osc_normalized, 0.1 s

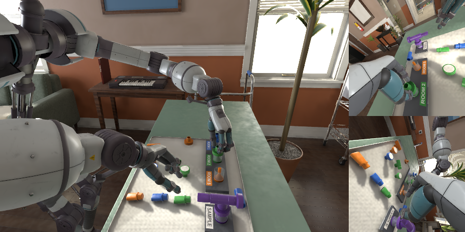R 630 -238 147, 64 -1 -77, 1 100 0, 24, tips 21 27 153, 22 89 155, 9 54 93. L 769 32 102, -1 1 -100, -53 85 1, 29, tips 22 -33 153, 30 -82 155, 6 -83 154. Base. Camera 702 -713 592, -14 89 -43, 99 14 -3

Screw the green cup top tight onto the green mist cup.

[0.000, 0.000, 0.000, 0.000, 0.000, 0.000, 0.58, 0.000, 0.000, 0.000, 0.000, 0.000, 0.000, 0.000, 0.000, 0.000, -0.001, -0.007, -0.004, 0.011, -0.005, 0.193, 0.51, 0.000, 0.000, 0.000, 0.000, 0.000, 0.000, 0.000, 0.000, 0.000, 0.000, 0.000, 0.000]
